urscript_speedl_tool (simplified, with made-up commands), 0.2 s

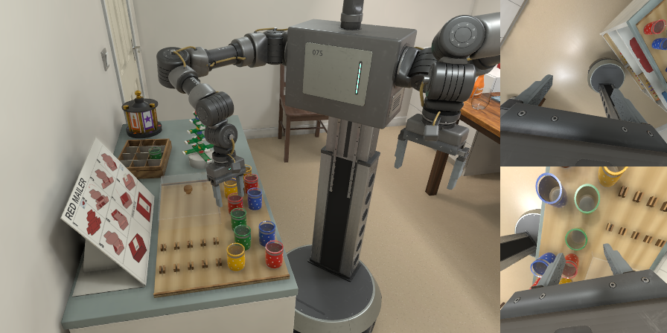R -71 671 919, 9 99 -12, -78 0 -63, 72. L 383 443 693, 0 100 0, -69 0 73, 110. Base. Camera 801, -1 52 85, 100 1 0

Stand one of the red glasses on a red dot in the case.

right: speedl(in_tool([0.238, -0.005, 0.036, -0.08, 0.04, 0.45]), a=5)
right: rq_move(89)
left: speedl(in_tool([0.000, 0.000, 0.000, 0.00, 0.00, 0.00]), a=5)
left: rq_move(0)
set_base([0.000, 0.000, 0.00])
